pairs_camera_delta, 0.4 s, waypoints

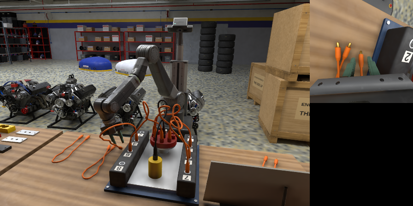R -196 210 1110, 28 89 37, 94 -32 5, 32. Base. Camera 577, 1 -96 -29

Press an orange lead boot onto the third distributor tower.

position x=+6 y=+28 z=+0 rotation rx=+2.4 ry=-1.1 rz=-1.1 | base forward=+0 left=+0 turn_left=+0.0
